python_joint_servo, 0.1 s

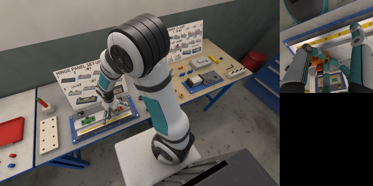R joints -26 21 130 -1 29 9, 411 171 76, 0 -1 -100, 95 31 0, 14, tips 0 -15 132, 94 -30 143, 9 12 132, -9 13 132, -99 -32 141. Torso joints 733. Base. Head -23 55. Camera 7 160 818, 52 -23 -82, -40 -92 0
arm.servo_j([-0.456, 0.370, 2.275, -0.016, 0.501, 0.160])
arm.gripper.move(0.014)
arm.move_thumb(0.000, -0.015, 0.132)
arm.move_index(0.094, -0.030, 0.143)
arm.move_middle(0.009, 0.012, 0.132)
arm.move_ring(-0.009, 0.013, 0.132)
arm.move_little(-0.099, -0.032, 0.141)
torso.move(0.733)
base.move(0.000, 0.000, 0.000)
head.move(-0.409, 0.968)

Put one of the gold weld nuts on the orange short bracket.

arm.servo_j([-0.449, 0.370, 2.280, 0.006, 0.492, 0.133])
arm.gripper.move(0.012)
arm.move_thumb(0.000, -0.014, 0.132)
arm.move_middle(0.009, 0.011, 0.132)
arm.move_ring(-0.009, 0.012, 0.132)
arm.move_little(-0.100, -0.032, 0.140)
